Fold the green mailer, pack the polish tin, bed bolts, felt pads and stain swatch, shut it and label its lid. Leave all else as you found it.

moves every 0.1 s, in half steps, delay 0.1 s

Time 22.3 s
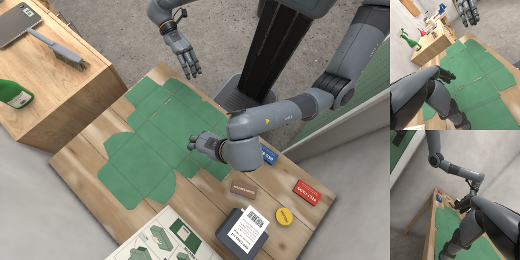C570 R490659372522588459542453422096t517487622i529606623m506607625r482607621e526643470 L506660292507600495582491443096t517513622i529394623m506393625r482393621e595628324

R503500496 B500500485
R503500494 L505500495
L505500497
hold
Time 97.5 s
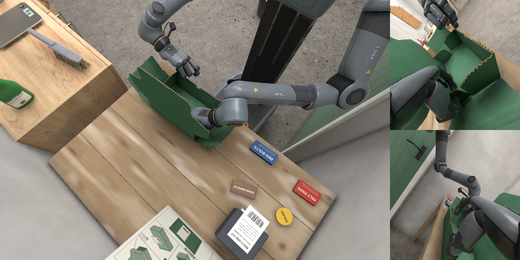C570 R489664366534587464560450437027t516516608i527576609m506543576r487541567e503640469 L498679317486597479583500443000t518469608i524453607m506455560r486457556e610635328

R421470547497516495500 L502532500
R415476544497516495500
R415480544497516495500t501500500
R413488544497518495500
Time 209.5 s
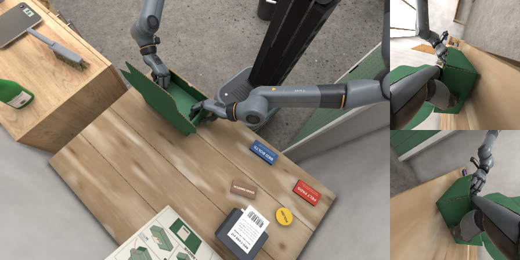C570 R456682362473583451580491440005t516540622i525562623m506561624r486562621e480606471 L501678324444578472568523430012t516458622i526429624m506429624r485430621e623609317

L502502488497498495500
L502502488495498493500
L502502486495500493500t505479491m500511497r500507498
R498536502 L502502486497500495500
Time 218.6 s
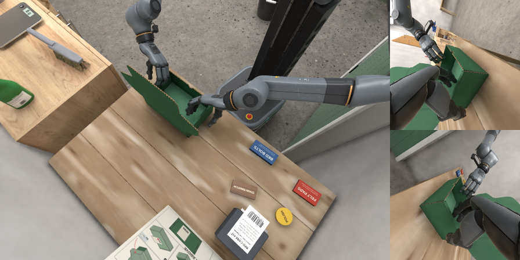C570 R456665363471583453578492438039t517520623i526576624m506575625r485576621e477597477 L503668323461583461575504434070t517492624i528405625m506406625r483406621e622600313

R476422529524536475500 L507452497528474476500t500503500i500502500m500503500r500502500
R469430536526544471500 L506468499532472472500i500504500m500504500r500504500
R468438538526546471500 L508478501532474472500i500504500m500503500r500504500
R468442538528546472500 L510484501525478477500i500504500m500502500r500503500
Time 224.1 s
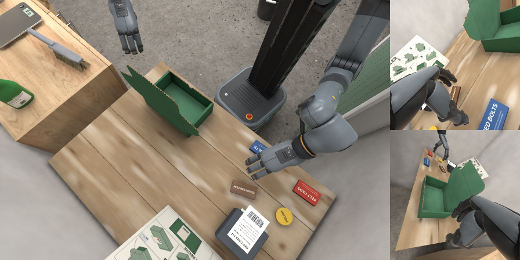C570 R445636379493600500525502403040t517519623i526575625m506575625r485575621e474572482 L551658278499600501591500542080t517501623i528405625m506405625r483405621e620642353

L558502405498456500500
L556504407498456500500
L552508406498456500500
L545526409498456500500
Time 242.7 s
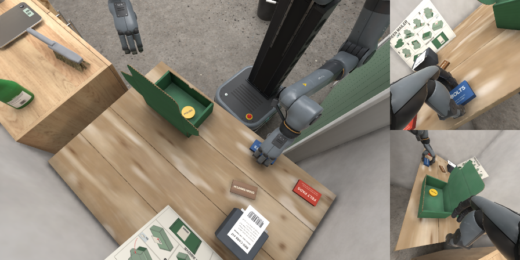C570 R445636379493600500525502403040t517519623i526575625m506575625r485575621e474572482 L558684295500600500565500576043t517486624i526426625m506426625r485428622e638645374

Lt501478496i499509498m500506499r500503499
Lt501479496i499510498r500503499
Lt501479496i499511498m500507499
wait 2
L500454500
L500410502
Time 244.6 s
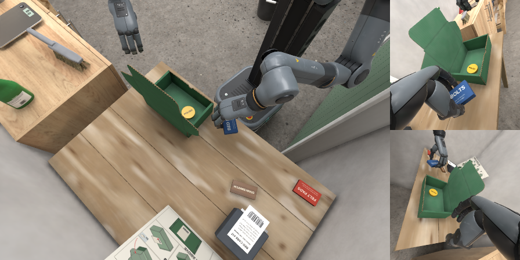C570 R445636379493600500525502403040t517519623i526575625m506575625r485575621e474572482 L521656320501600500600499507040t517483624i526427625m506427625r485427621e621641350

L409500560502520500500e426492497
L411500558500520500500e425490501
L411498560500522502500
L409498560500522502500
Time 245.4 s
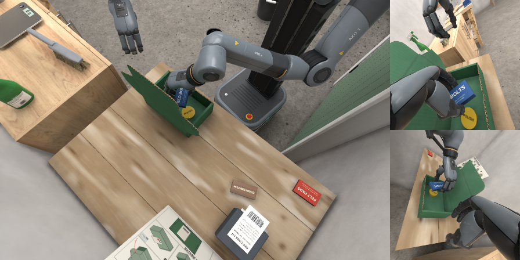C570 R445636379493600500525502403040t517519623i526575625m506575625r485575621e474572482 L481657346501600500597499475040t517483624i526427625m506427625r485427621e589633347

L464582523502508502500e481484493
L487596508e499496496
L500584500e506506501
L504562499e505508509
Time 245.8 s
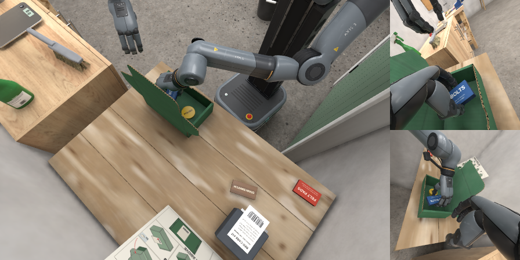C570 R445636379493600500525502403040t517519623i526575625m506575625r485575621e474572482 L472675352501600500595499468040t517483624i526427625m506427625r485427621e583628345

L504532501500500502500
L502510500
hold
hold
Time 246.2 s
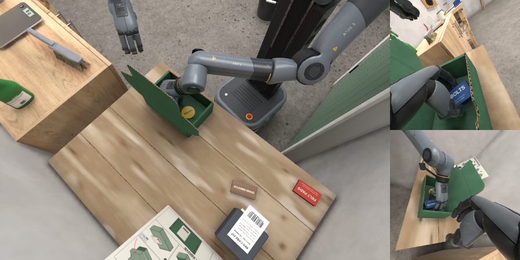C570 R445636379493600500525502403040t517519623i526575625m506575625r485575621e474572482 L472681352500600500595500468040t517483624i526427625m506427625r485427621e583629346

L500502498
L500506498
L500508500
L500508502e499496494
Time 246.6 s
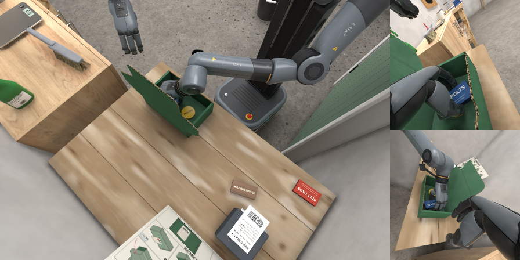C570 R445636379493600500525502403040t517519623i526575625m506575625r485575621e474572482 L473683351500600500595500468040t517483624i526427625m506427625r485427621e583629347

L500508502e499494490
L500510500e499494490
L502498500e499502504
hold
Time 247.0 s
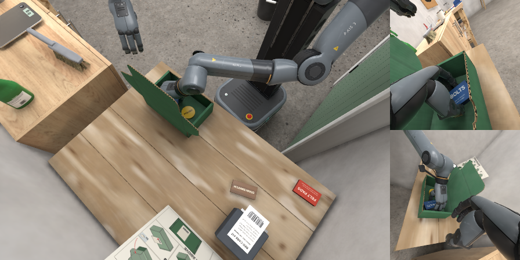C570 R445636379493600500525502403040t517519623i526575625m506575625r485575621e474572482 L473683351500600500595500468040t517483624i526427625m506427625r485427621e583628346

Lt502479496m500507497
L500500500
hold
hold
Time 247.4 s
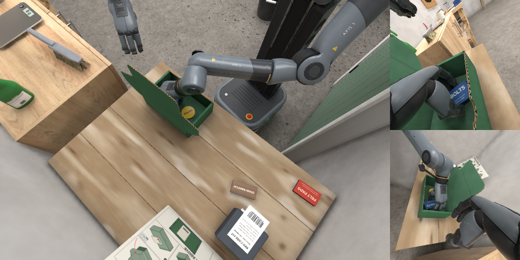C570 R445636379493600500525502403040t517519623i526575625m506575625r485575621e474572482 L472683352500600500595500468040t517483624i526427625m506427624r485428621e583629346

Lt501487498i500506499m500504499r500501500
L500500500t500498500i500501500m500501500r500501500
Lt500501500i500499500m500499500r500499500
Lt500501500i500498500m500498500r500498500
Lt500501500i500498500m500498500r500497500
Lt500502500i500497500m500497500r500497500
Lt500506500i501493500m500493500r499492500
Lt500505500
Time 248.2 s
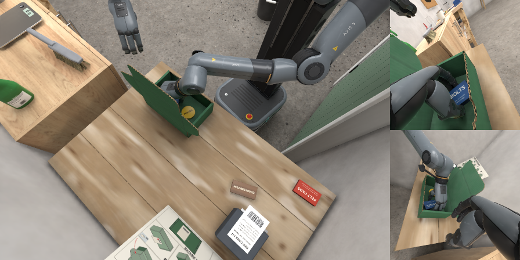C570 R445636379493600500525502403040t517519623i526575625m506575625r485575621e474572482 L472683352500600500595500468045t517486624i526424625m506424624r485425621e583629346

Lt500502500m500495500
hold
hold
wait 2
Le499514522
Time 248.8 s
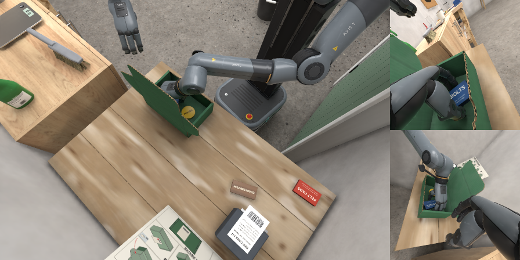C570 R445636379493600500525502403040t517519623i526575625m506575625r485575621e474572482 L472683352500600500595500468055t517490624i527418625m506418624r484418621e583629346

Le496522542
Le493522549
Le492516541
hold
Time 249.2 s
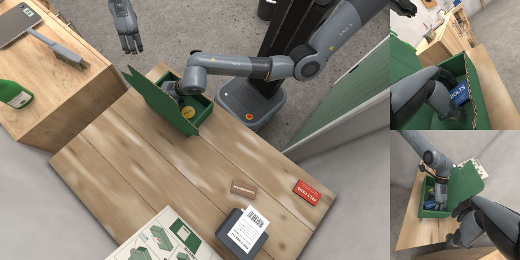C570 R445636379493600500525502403040t517519623i526575625m506575625r485575621e474572482 L472683351500600501595500468055t517489624i527418625m506418624r484418621e582632353

hold
hold
L502454500t500503500i500496500m500496500r500496500e506490473
L502408500t500509500i501491500m500491500r499491500e510476441
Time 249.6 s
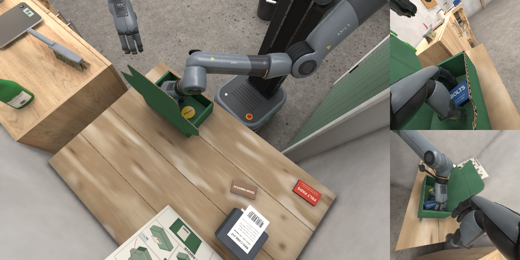C570 R445636379493600500525502403040t517519623i526575625m506575625r485575621e474572482 L472683351500600500595500468055t517489624i527418625m506418624r484418621e582633356

L507390497500498500500i501491500m500491500r499491500e511472437
L520398491500494500500e514480456
L544422474500488500500e536500471
L569450455502482498500
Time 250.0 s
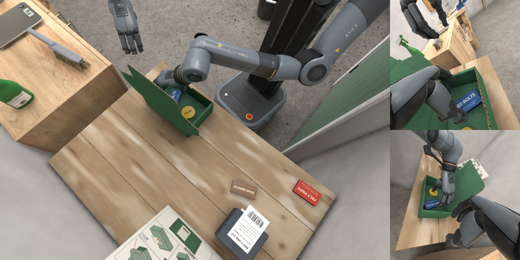C570 R445636379493600500525502403040t517519623i526575625m506575625r485575621e474572482 L475660350499600500596501471073t517498624i528408625m506409624r483409621e587629343

L587478444502478498500
L591492440500476500500
L592500438500474498500
L592500438500474498500
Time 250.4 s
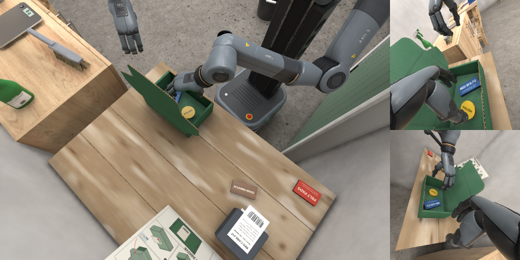C570 R445636379493600500525502403040t517519623i526575625m506575625r485575621e474572482 L491656340499600500599501485074t517498624i528408625m506408624r483408621e600633341

L592500438500474498500
L592500438500476498500
L592500438500476498500
L591500440498474498500
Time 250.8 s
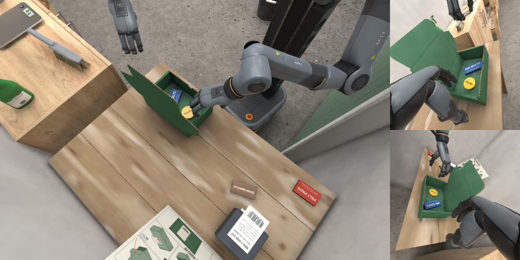C570 R445636379493600500525502403040t517519623i526575625m506575625r485575621e474572482 L511656326500600500600500504074t517498624i528408625m506408624r483408621e619636341

L591500440498474500500
L585500443500478500500e564500521
L551500465500486498500
L518502488
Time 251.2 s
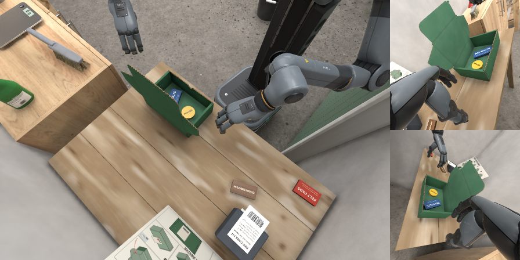C570 R445636379493600500525502403040t517519623i526575625m506575625r485575621e474572482 L530656313499600500597501522074t517498624i528408625m506408624r483408621e635636345

hold
hold
hold
hold
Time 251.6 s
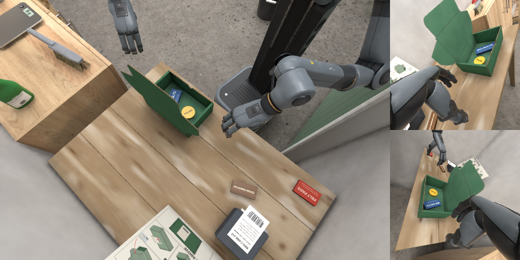C570 R445636379493600500525502403040t517519623i526575625m506575625r485575621e474572482 L532656312500600500597500525074t517498624i528408625m506408624r483408621e636636345

Le492508511
Le477524531
Le465532546
Le458532551
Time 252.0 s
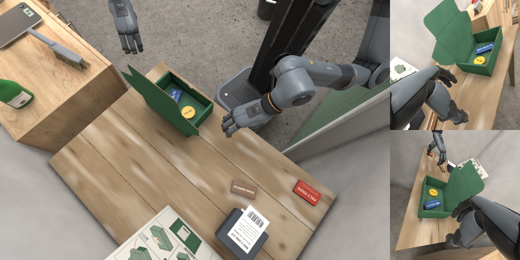C570 R445636379493600500525502403040t517519623i526575625m506575625r485575621e474572482 L532656312500600500597500525074t517498624i528408625m506408624r483408621e634638348

Le454528552
Le454524552
Le457518544
hold
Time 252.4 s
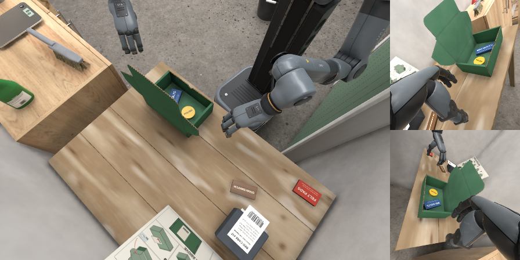C570 R445636379493600500525502403040t517519623i526575625m506575625r485575621e474572482 L532656312500600500597500525074t517498624i528408625m506408624r483408621e624644360

L500500500
hold
hold
hold
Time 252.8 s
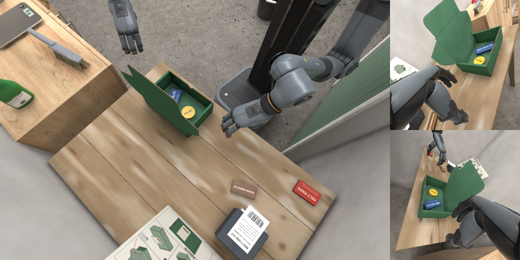C570 R445636379493600500525502403040t517519623i526575625m506575625r485575621e474572482 L532656312500600500597500525074t517498624i528408625m506408624r483408621e621645362

L532502474500488500500
L564504447500478500500
L580506435500474500500e529500510
L580506433500472500500e523500509
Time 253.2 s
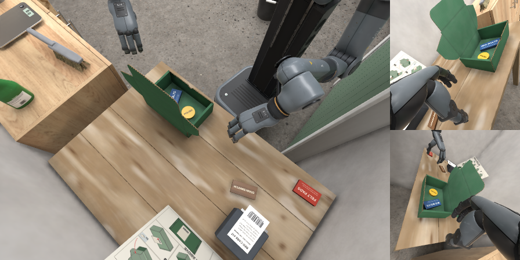C570 R444636379493600500525502403040t517519623i526575625m506575625r485575621e474572482 L539656306500600500595500533074t517498624i528408625m506408624r483408621e625645363

L576508434500472500500
L574506436500474500500
L576506436500474500500
L578506434498472500500
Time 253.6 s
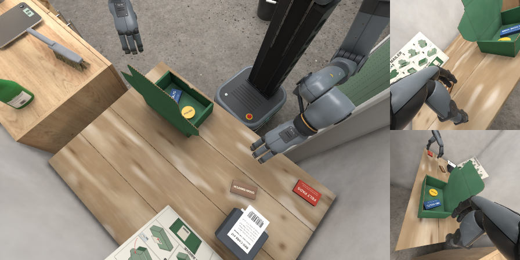C570 R445636379493600500525502403040t517519623i526575625m506575625r485575621e474572482 L556658292500600500586500551074t517498624i528408625m506408624r483408621e630645364

L578510432498472498500
L576514434500476498500
L572520436500478500500
L570528435498480500500
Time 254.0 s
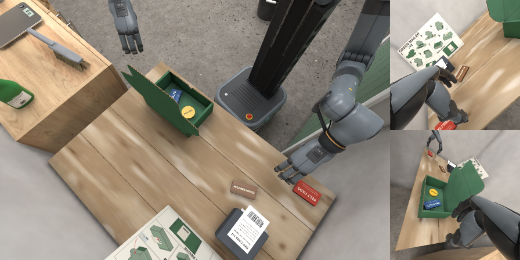C570 R445636379493600500525502403040t517519623i526575625m506575625r485575621e474572482 L572660277500600501574499567074t517498624i528408625m506408624r483408621e634644363

L570536437498482500500
L567538441498486500500
L555532451498488500500
L539522465500492500500e497496490
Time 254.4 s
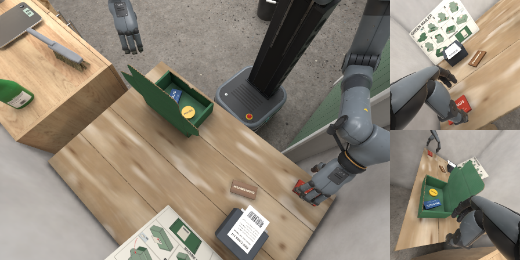C570 R445636379493600500525502403040t517519623i526575625m506575625r485575621e474572482 L587667263500600500565500576074t517498624i528408625m506408624r483408621e636642360

L519510482500496500500
hold
hold
hold
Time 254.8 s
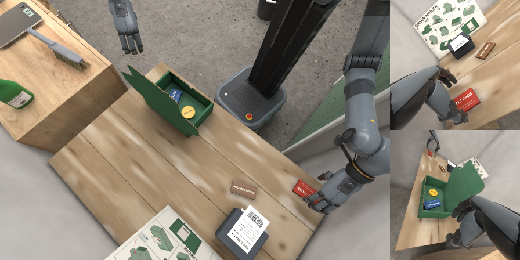C570 R445636379493600500525502403040t517519623i526575625m506575625r485575621e474572482 L593670258500600500562500579074t517498624i528408625m506408624r483408621e636642358

L500524498500502500500
L500546498500504500500
L500556498
L500550500
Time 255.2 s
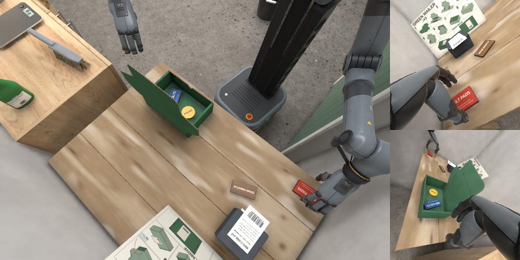C570 R445636379493600500525502403040t517519623i526575625m506575625r485575621e474572482 L592675258500600500563500578074t517498624i528408625m506408624r483408621e636642359

L500530500
L500510500
hold
hold
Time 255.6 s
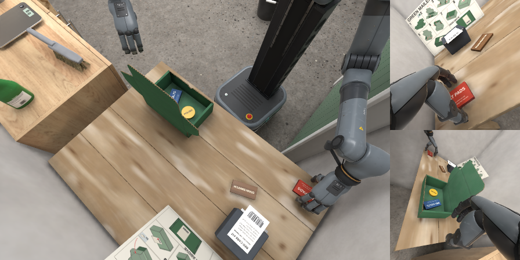C570 R445636379493600500525502403040t517519623i526575625m506575625r485575621e474572482 L592682258500600500563500578074t517498624i528408625m506408624r483408621e635642360

hold
L500504500
L500508500
L500510500
L500510500
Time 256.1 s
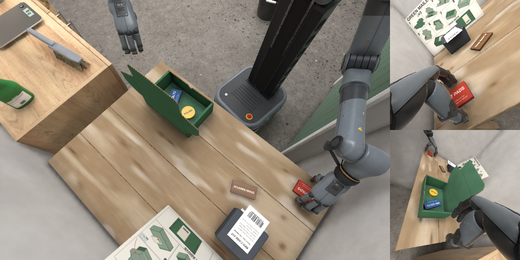C570 R445636379493600500525502403040t517519623i526575625m506575625r485575621e474572482 L592683258500600500563500578074t517498624i528408625m506408624r483408621e635642360

L500510502
L500500500
hold
hold
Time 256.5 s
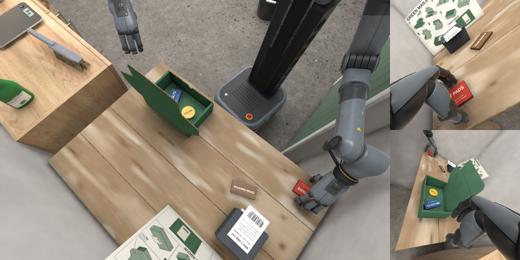C570 R445636379493600500525502403040t517519623i526575625m506575625r485575621e474572482 L592684258500600500563500578074t517498624i528408625m506408624r483408621e635643360

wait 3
Lt500499500i500501500m500501501r500501500
Lt500495500i500505500m500505500r500505500
L502500502
Lt500495500i500505500m500505500r500505500
L500500500t500496500i500505500m500505500r500505500
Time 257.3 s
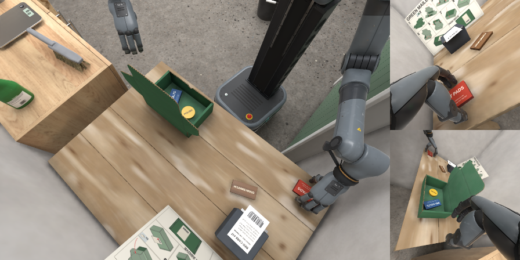C570 R445636379493600500525502403040t517519623i526575625m506575625r485575621e474572482 L592684258500600500563500578067t517495624i527412625m506412624r484412621e635642360

Lt500496500i500505500m500505500r500505500
Lt500496500i500505500m500505500r500505500
Lt499496500i500505500m500505500r500505500
Lt499496500i500505500m500505500r500505500
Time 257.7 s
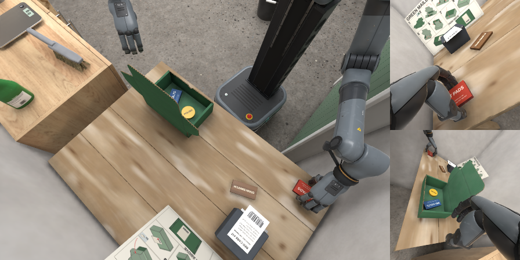C570 R445636379493600500525502403040t517519623i526575625m506575625r485575621e474572482 L592684258500600500563500578056t517490624i527418625m506418624r484418621e635642360

Lt500496500i500505500m500505500r500505500
Lt500496500i500505500m500505500r500505500
Lt500496500i500505500m500505500r500505500
Lt500499500i500501500m500500501r500505500
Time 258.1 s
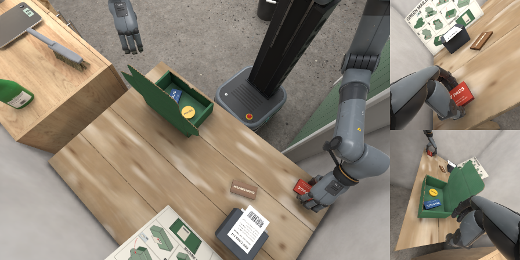C570 R445636379493600500525502403040t517519623i526575625m506575625r485575621e474572482 L592684258500600500563500578048t517487624i526422625m506423624r485423621e635642360

Lt501491499i500503499m500501499r500501500
Lt501483498i499507499m500503499r500502499
Lt501478496i499510498m500505498r500503499
Lt501480497m500505499r500503499
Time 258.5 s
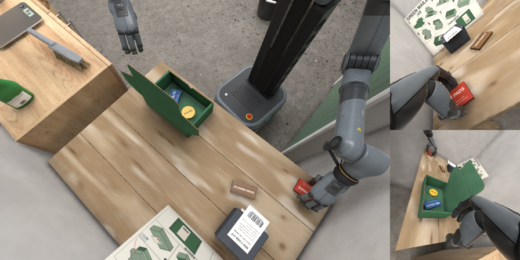C570 R445636379493600500525502403040t517519623i526575625m506575625r485575621e474572482 L592684258500600500563500578045t517485624i526424625m506424624r485425621e635642360

Lt501480497i499512498m500507499
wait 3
L495456503
L489414508
L477402521500506500500
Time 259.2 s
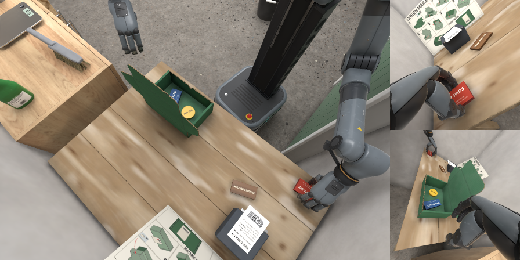C570 R445636379493600500525502403040t517519623i526575625m506575625r485575621e474572482 L592678258500600500563500578044t517485624i526424624m506424625r485425621e636642359

L463414533500512498500
L447440549500518498500
L431468561500524500500
L424484568502528500500
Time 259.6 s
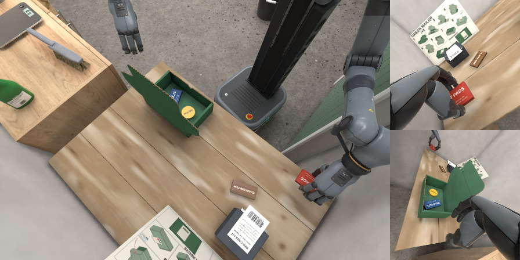C570 R445636379493600500525502403040t517519623i526575625m506575625r485575621e474572482 L584663265501600500569500573044t517485624i526424624m506424625r485425621e636642359

L424488568502528500500
L422490568500528500500
L421492570500528500500e480508511
L424492568502528500500
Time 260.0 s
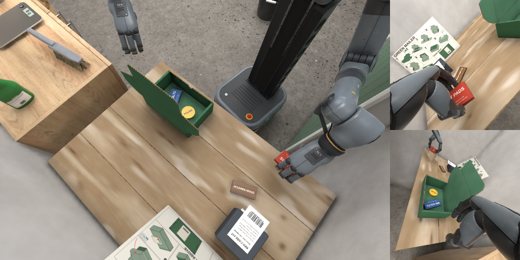C570 R445636379493600500525502403040t517519623i526575625m506575625r485575621e474572482 L568660280501600499582500557044t517485624i526424624m506424625r485425621e634643361

L424492568502528500500
L424490568502528502500
L421490570502528502500
L423492570500528500500
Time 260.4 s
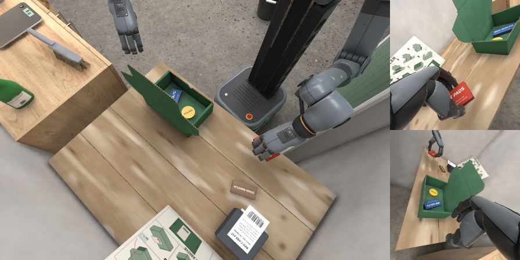C570 R445636379493600500525502403040t517519623i526575625m506575625r485575621e474572482 L551658295500600500592500538044t517485624i526424624m506424625r485425621e630644362

L422492568500528500500
L418492565502528500500e459500492
L416496563502528500500e451500491
L415500557500528500500
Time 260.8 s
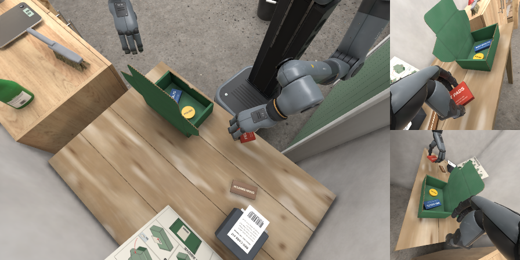C570 R445636379493600500525502403040t517519623i526575625m506575625r485575621e474572482 L534657310501600500598499518044t517485624i526424624m506424625r485425621e623644360

L411500554500528502500
L410500552502528502500
L412500552502530500500t500479496
L409500554500530500500e443478472
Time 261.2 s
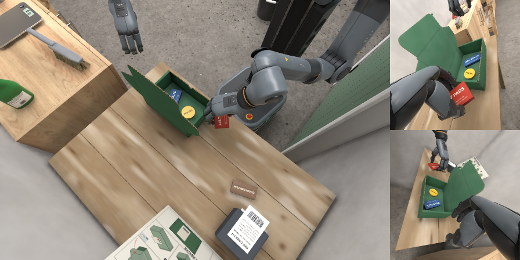C570 R445636379493600500525502403040t517519623i526575625m506575625r485575621e474572482 L515657322501600500600499497044t517485624i526424624m506424625r485425621e611643356

L412504552500528502500e448474466
L416518549500526502500
L425538542500524502500e456478480
L452566527502516502500e480486483
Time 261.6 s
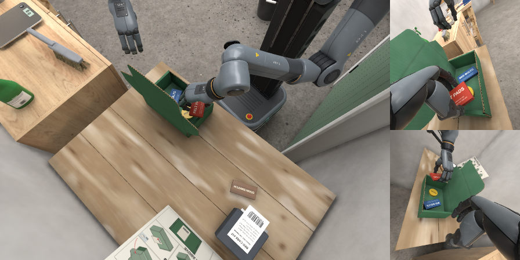C570 R445636379493600500525502403040t517519623i526575625m506575625r485575621e474572482 L496659334501600500597499475044t516485624i526424624m506424625r485425621e598638350

L478588511502506502500e500498498
L495580503500502502500
L502560500
L504532499
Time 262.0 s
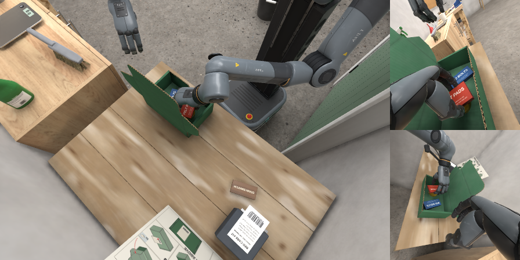C570 R445636379493600500525502403040t517519623i526575625m506575625r485575621e474572482 L489674338501600500594499467044t516485624i526424624m506424625r485424621e595636349

Lt502479496
hold
hold
L500502500
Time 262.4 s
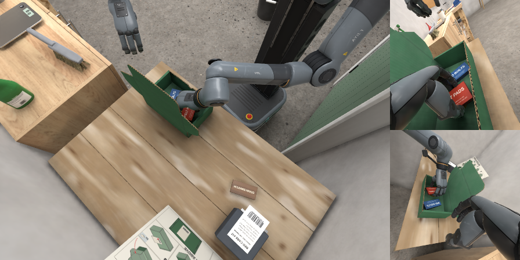C570 R445636379493600500525502403040t517519623i526575625m506575625r485575621e474572482 L489678338501600500595499467044t516485624i526424624m506424625r485425621e596637350

L500506500
L500510500
L500510500
L500500500
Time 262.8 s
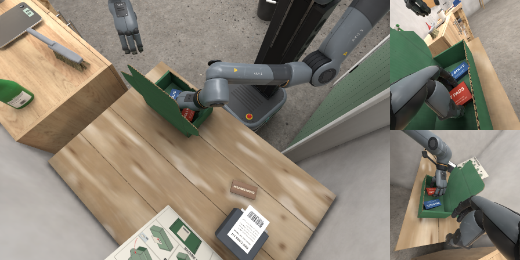C570 R445636379493600500525502403040t517519623i526575625m506575625r485575621e474572482 L489680338500600500595500468044t516485624i526424624m506425624r485425621e596637350

hold
hold
hold
Lt503479496r500502500
hold
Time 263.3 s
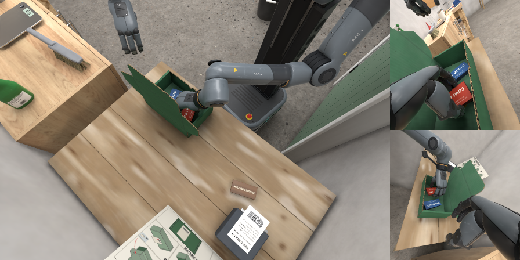C570 R445636379493600500525502403040t517519623i526575625m506575625r485575621e474572482 L489679338500600500595500468044t516485623i526424624m506424625r485425621e596637350

Lt503481497i499510498r500502500
Lt501492499i500505499m500503499r500501500
Lt499500500i500499500m500499500r500499500
Lt499501500
